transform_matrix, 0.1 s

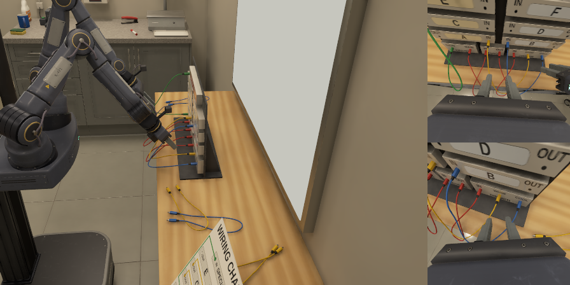R 559 -3 128, 54 24 -81, 41 -91 0, 30. L 481 188 222, 64 -1 -77, -1 -100 0, 30. Base. Camera 506 -1365 950, 14 85 -51, 99 -14 4
right matrix: 0.738 0.405 0.539 0.559 0.327 -0.914 0.239 -0.003 0.590 0.000 -0.807 0.128; gripper: 0.030
left matrix: 0.769 -0.010 0.639 0.481 -0.007 -1.000 -0.006 0.188 0.639 0.000 -0.769 0.222; gripper: 0.030
base: 0.000 0.000 0.000

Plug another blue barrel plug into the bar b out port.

right matrix: 0.738 0.405 0.540 0.559 0.326 -0.914 0.240 -0.005 0.591 -0.001 -0.807 0.128
left matrix: 0.769 -0.010 0.639 0.481 -0.008 -1.000 -0.005 0.186 0.639 -0.001 -0.769 0.222
base: 0.014 -0.033 0.000
